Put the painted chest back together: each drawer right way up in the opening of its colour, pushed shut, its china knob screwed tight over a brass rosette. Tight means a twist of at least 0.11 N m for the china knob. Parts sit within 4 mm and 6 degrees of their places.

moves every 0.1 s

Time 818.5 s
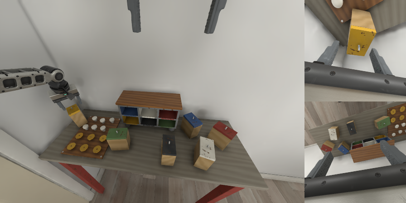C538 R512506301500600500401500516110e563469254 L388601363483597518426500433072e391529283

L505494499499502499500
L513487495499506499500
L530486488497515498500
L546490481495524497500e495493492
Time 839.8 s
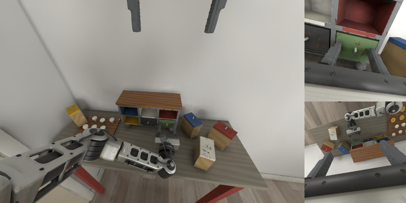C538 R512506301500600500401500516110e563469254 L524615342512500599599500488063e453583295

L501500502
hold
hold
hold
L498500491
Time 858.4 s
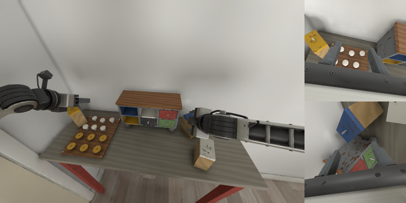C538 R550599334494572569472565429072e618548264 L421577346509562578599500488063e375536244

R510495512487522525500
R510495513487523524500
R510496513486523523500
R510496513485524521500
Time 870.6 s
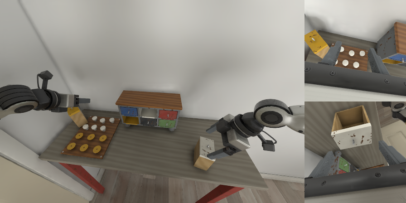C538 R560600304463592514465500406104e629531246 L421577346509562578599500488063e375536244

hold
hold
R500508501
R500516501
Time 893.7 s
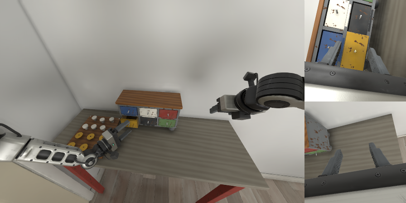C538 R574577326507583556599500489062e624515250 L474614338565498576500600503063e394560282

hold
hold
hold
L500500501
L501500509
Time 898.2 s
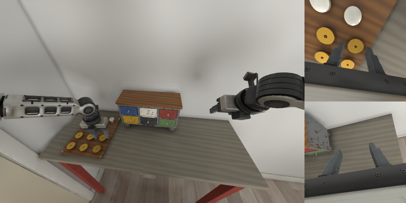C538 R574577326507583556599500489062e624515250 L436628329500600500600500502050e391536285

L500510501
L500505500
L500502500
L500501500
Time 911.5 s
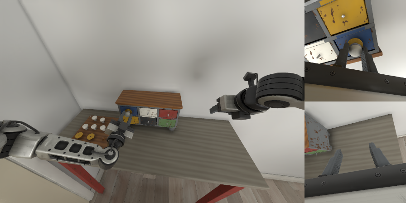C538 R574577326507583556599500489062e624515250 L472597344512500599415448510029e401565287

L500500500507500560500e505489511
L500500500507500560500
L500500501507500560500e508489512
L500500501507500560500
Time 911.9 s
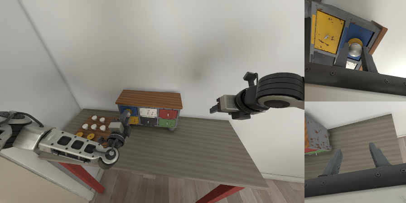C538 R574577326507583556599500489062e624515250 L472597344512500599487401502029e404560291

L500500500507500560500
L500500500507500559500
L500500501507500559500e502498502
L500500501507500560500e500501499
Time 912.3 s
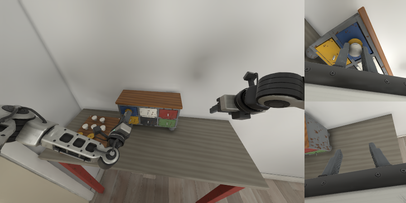C538 R574577326507583556599500489062e624515250 L472597344512500599576435491029e406557294

L500500501507500560500e500500500
L500500501507500560500e500500500
L500501501507500560500e500501500
L500501501507500560500e500499501
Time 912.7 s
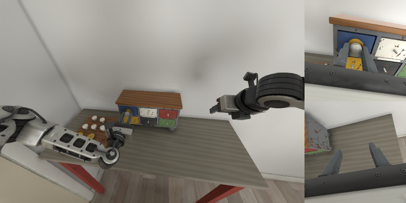C538 R574577326507583556599500489062e624515250 L472597344511500599598519489029e406557294

L500501501507500560500e500499501
L500501501507500560500e498500499
L500501501507500560500e500500500
L500500501507500560500e500498501
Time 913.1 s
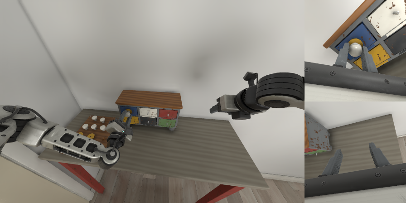C538 R574577326507582556599500489062e624515250 L472597344512500599556582494029e406557294

L500500501506500556500
L500500501504500535500
L500500501501500513500
hold
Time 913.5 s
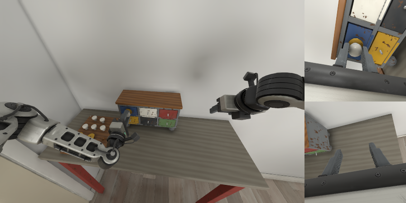C538 R574577326507583556599500489062e624515250 L472597344512500599506600499029e407556296

hold
L500500501500500500510
L500500501500500500507
hold
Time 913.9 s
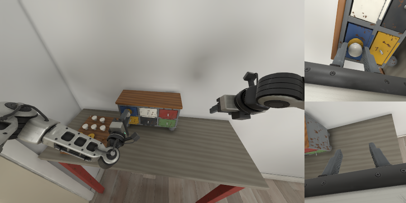C538 R574577326507583556599500489062e624515250 L472597344512500599506600500036e407556296

hold
L500500499499500495500
L500500500497500475500
L500501500495500454500e493510491
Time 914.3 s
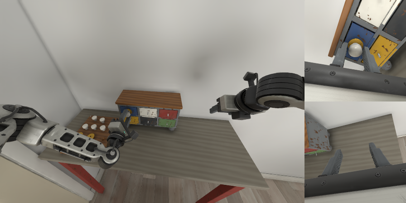C538 R574577326507583556599500489062e624515250 L472597344512500599530595497036e406557295

L500501500493500443500
L500500500493500440500
L500500500493500440500e493511489
L499500500493500440500
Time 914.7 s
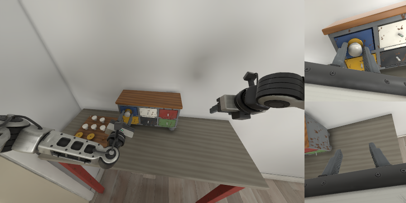C538 R574577326507583556599500489062e624515250 L472597344512500599592537489036e403562290

L500499500493500440500
L500500499493500441500e496509490
L500500500494500441500
L500500500494500440500
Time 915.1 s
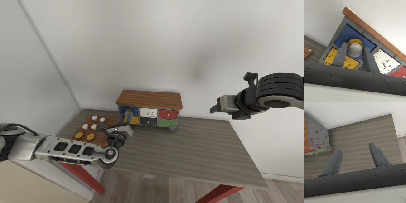C538 R574577326507583556599500489062e624515250 L472597344512500599592461489036e401566285

L500500500493500440500e497509491
L500500500493500440500
L500500500493500440500
L500500500493500441500e498507491
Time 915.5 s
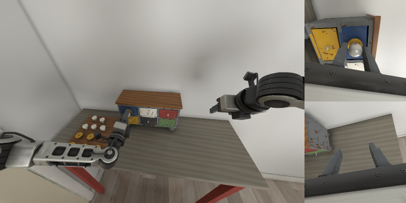C538 R574577326507583556599500489062e624515250 L472597344511500599516401498036e399570281

L500500500493500441500
L500500500493500440500
L500501499493500440500e498508492
L500500499493500440500
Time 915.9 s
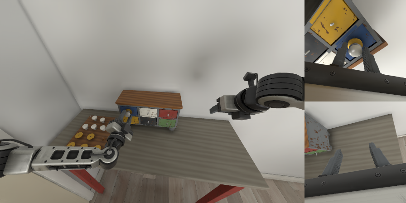C538 R574577326507583556599500489062e624515250 L472597344511500599434425507036e399574277

L500500500493500440500
L500500500493500440500e499507491
L500500500493500441500
L500500500494500445488
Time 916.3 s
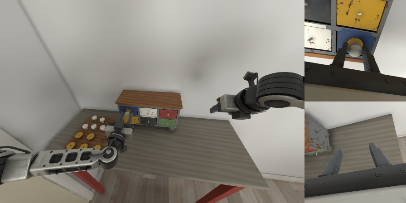C538 R574577326507583556599500489062e624515250 L472597344511500599401493511036e398577273

L500500500496500465500
L500500500499500487500
hold
L500500500500500504500
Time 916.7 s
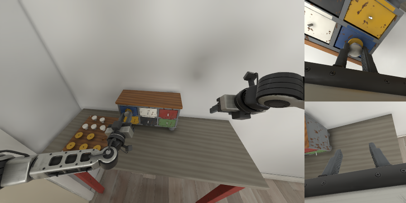C538 R574577326507583556599500489062e624515250 L472597344511500599404524511028e399579271

L500500500503500524500e499493507
L500500500506500547500
L500500501506500558500
L500500501506500559500e500491510
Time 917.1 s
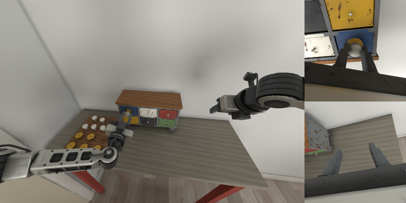C538 R574577326507583556599500489062e624515250 L472597344511500599410458510029e398576274

L500500501507500560500
L500500501507500560500
L500500500507500560500e501491511
L500500500507500560500
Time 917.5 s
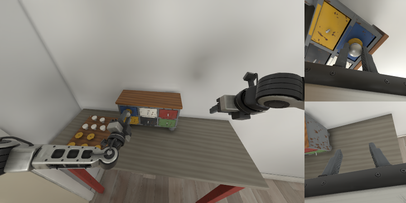C538 R574577326507583556599500489062e624515250 L472597344511499599476403502028e399573278

L500500501506500560500
L500500501506500559500e502491510
L500501501507500560500
L500501501507500560500e503490511
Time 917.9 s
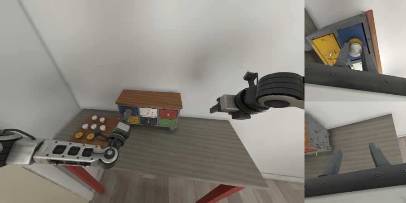C538 R574577326507583556599500489062e624515250 L472597344512499599560420492028e400569282

L500500501506500560500
L500500501506500560500
L500501501507500560500e505490511
L500501501507500559500
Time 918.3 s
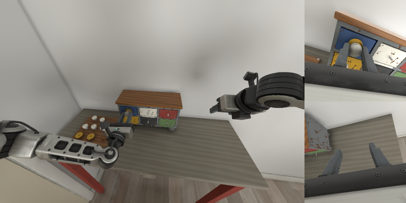C538 R574577326507582556599500489062e624515250 L472597344512500599599497488028e401565287

L500500501507499559500
L500500501507500560500e506489511
L500500501507500560500
L500500501507500560500e510488513
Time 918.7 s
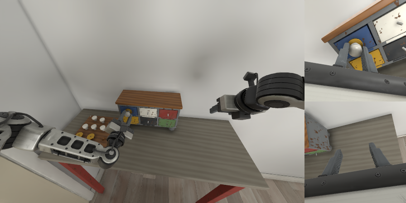C538 R574577326507583556599500489062e624515250 L472597344512500599565576492028e403560291

L500500501507500560500
L500500501507500555500
L500500501504500535500
L500500501502500513500
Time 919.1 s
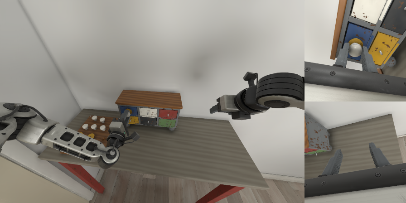C538 R574577326507583556599500489062e624515250 L472597344512500599506600499028e406556295

hold
hold
L500500501500500499510
L500500501500500499508
hold
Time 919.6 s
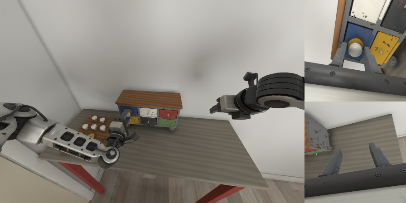C538 R574577326507583556599500489062e624515250 L472597344512500599506600499037e406556295

hold
L500500499500500496500
L500500499497500476500e497504496
L500500500494500453500
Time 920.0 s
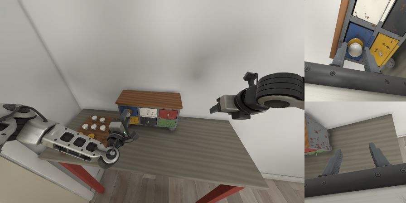C538 R574577326507583556599500489062e624515250 L472597344512500599512599499036e406557295

L500500500493500442500
L500501500493500441500e493512489
L500500500493500441500
L500500500493500440500
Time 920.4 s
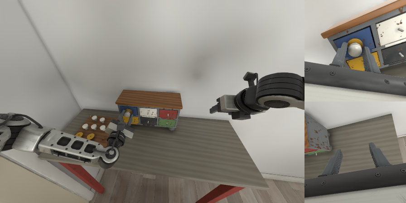C538 R574577326507583556599500489062e624515250 L472597344512500599587547489036e403562290

L500500500493500440500e495510490
L499500500493499440500
L500499500493500440500
L500500499493500440500e497508491
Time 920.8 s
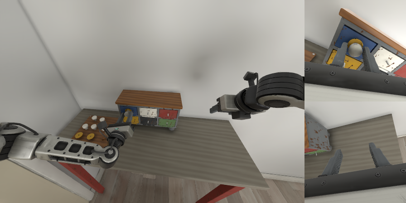C538 R574577326507583556599500489062e624515250 L472597344512500599591461489036e400566285

L500500500493500441500
L500500501493500441500
L500501500493500440500e498509491
L500500499493499440500
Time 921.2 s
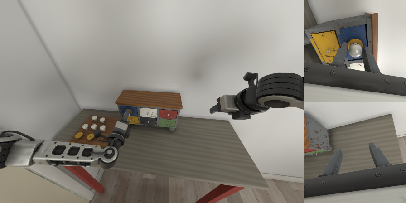C538 R574577326507583556599500489062e624515250 L472597344512500599538408496036e399570281

L500500500493500440500
L500500500493500440500e499508491
L500500500493500441500
L501500500493500441500
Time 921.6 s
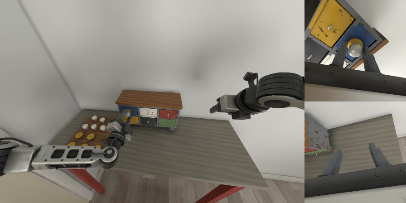C538 R574577326507583556599500489062e624515250 L472597344511500599452412506036e399574277

L500500500493500440500e499508491
L500500500493500440500
L500500500493500440500e500507491
L500500499493500444487
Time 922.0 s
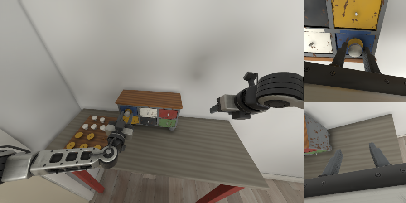C538 R574577326507583556599500489062e624515250 L472597344512500599402482511036e398577273

L500500500496500465500
L500500500499500487500
hold
L500500500501500504500
